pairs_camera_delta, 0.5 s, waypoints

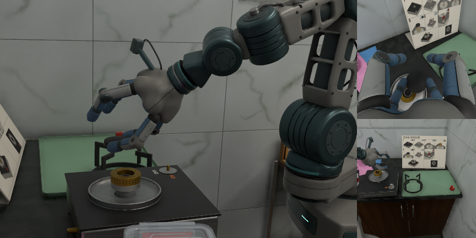R -130 12 914, -79 50 34, 57 42 70, 77, tips 0 -47 157, 47 0 158, 0 50 158, -50 0 158. Base. Camera 453, 5 -97 -26

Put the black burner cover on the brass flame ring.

position x=+16 y=+36 z=-28 rotation rx=+0.1 ry=+0.1 rz=-0.1 grip=-15 thumb thumb_x=+0 thumb_y=-1 thumb_z=+0 index index_x=+0 index_y=+0 index_z=+0 middle middle_x=+0 middle_y=-23 middle_z=-5 ring ring_x=+23 ring_y=+0 ring_z=-6 | base forward=+0 left=+0 turn_left=+0.0
